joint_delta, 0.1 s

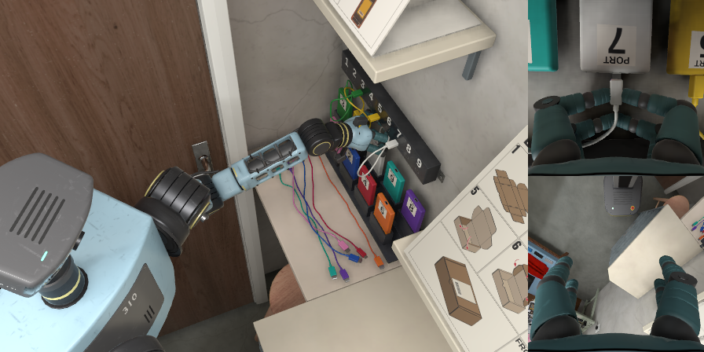R joints 150 29 -103 96 144 -103 -23, 328 -84 565, 0 0 -100, 0 100 0, 112, tips 19 -66 131, 19 66 131, -19 66 131, -19 -66 131. L joints -24 23 62 101 28 -39 -83, 288 766 233, 55 74 -38, -80 59 -1, 6, tips 18 11 107, 19 -11 107, -19 -5 108, -19 4 108. Torso joints 850. Base. Camera 502 -124 1240, -34 50 -80, 87 49 -6

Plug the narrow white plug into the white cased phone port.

R499498500497500500499500 L504506499497498495502494t500488491i500517485m500519483r500482483 B500500500
